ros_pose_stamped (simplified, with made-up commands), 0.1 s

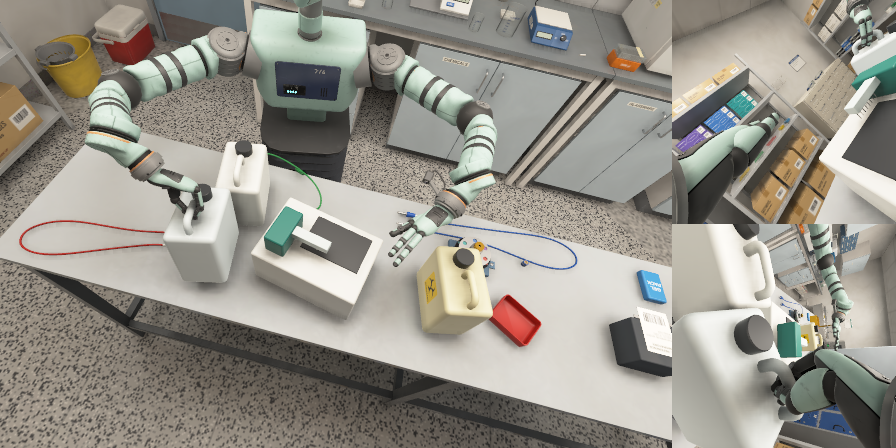R 608 -237 217, 50 6 -87, -12 99 0, 0, tips 14 44 100, 20 46 104, 5 39 101. L 670 228 227, 33 -32 -89, -67 59 -45, 25, tips 47 -87 62, 23 -121 81, 4 -129 86. Base. Camera 1003 6 853, -52 10 -85, 1 99 11
right_pose: {position: {x: 0.6081, y: -0.2371, z: 0.2167}, orientation: {x: -0.057, y: 0.964, z: 0.016, w: 0.258}}
right_gripper: {position: 0.0000}
right_thumb: {thumb_x: 0.0145, thumb_y: 0.0439, thumb_z: 0.1001}
right_index: {index_x: 0.0196, index_y: 0.0465, index_z: 0.1042}
right_middle: {middle_x: 0.0049, middle_y: 0.0391, middle_z: 0.1008}
left_pose: {position: {x: 0.6703, y: 0.2275, z: 0.2270}, orientation: {x: -0.396, y: 0.888, z: -0.217, w: 0.086}}
left_gripper: {position: 0.0249}
left_thumb: {thumb_x: 0.0467, thumb_y: -0.0873, thumb_z: 0.0623}
left_index: {index_x: 0.0228, index_y: -0.1207, index_z: 0.0810}
left_middle: {middle_x: 0.0038, middle_y: -0.1289, middle_z: 0.0859}
base: {forward: 0.0000, left: 0.0000, turn_left: 0.000}

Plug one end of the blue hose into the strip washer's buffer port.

right_pose: {position: {x: 0.6060, y: -0.2359, z: 0.2176}, orientation: {x: -0.060, y: 0.964, z: 0.018, w: 0.259}}
right_gripper: {position: 0.0004}
right_thumb: {thumb_x: 0.0206, thumb_y: 0.0757, thumb_z: 0.0728}
right_index: {index_x: 0.0152, index_y: 0.0247, index_z: 0.0924}
right_middle: {middle_x: 0.0034, middle_y: 0.0267, middle_z: 0.0909}
left_pose: {position: {x: 0.6677, y: 0.2281, z: 0.2285}, orientation: {x: -0.396, y: 0.888, z: -0.218, w: 0.087}}
left_gripper: {position: 0.0252}
left_thumb: {thumb_x: 0.0460, thumb_y: -0.0872, thumb_z: 0.0622}
left_index: {index_x: 0.0227, index_y: -0.1208, index_z: 0.0809}
left_middle: {middle_x: 0.0032, middle_y: -0.1287, middle_z: 0.0852}
base: {forward: 0.0001, left: 0.0000, turn_left: 0.000}
